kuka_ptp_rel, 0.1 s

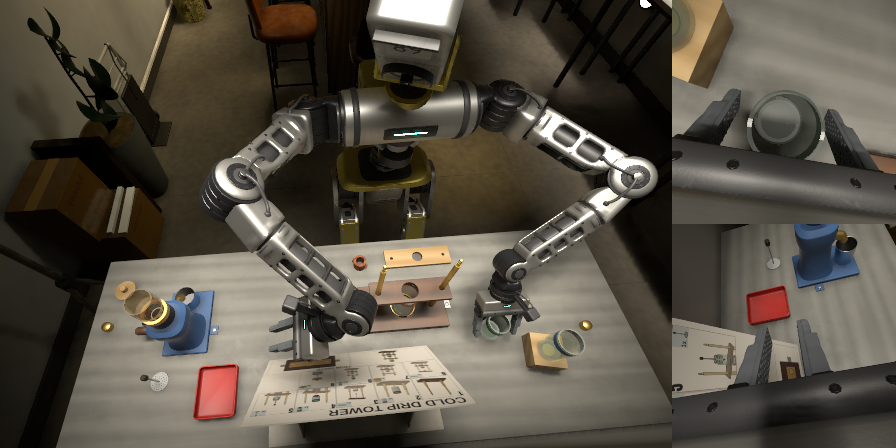R joints 113 28 -132 91 -97 102 -35, 480 -324 1009, -1 -77 -64, -100 1 0, 28. L joints 81 49 -118 110 -145 53 -93, 469 212 808, 50 -1 -87, -2 -100 0, 86. Torso joints 427. Base. Camera 641 -206 1705, -51 3 -86, 10 100 -2

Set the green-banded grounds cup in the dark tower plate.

L: GRIP(46.0)
